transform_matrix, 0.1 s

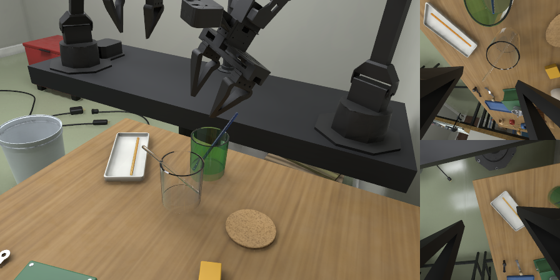R 290 -52 255, 4 -5 -100, -7 100 -6, 66. L 434 198 201, 28 -37 -88, 56 81 -16, 66. Camera 876 402 420, -79 -33 -52, -42 90 6
right matrix: -0.997 -0.072 0.040 0.290 -0.074 0.996 -0.053 -0.052 -0.036 -0.056 -0.998 0.255; gripper: 0.066
left matrix: -0.780 0.558 0.285 0.434 0.447 0.814 -0.370 0.198 -0.438 -0.161 -0.884 0.201; gripper: 0.066

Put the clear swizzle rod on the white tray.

right matrix: -0.997 -0.073 0.040 0.290 -0.075 0.996 -0.052 -0.052 -0.036 -0.055 -0.998 0.255
left matrix: -0.692 0.650 0.316 0.450 0.496 0.745 -0.446 0.193 -0.525 -0.152 -0.837 0.191
